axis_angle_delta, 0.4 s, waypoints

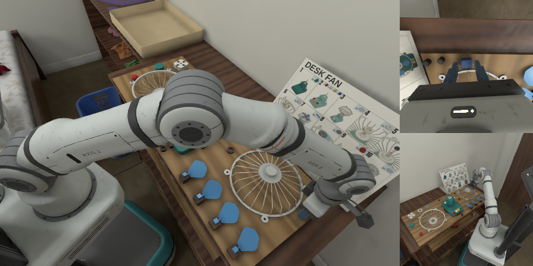R 425 -583 47, 0 0 -100, -96 28 0, 39. Base. Camera 54 -438 674, 53 34 -78, 57 -82 3

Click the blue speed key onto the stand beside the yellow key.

position: 0.0 0.0 -1.4; rotation: -0.35 -0.23 0.91 0.4
base: 0.0 0.0 0.0
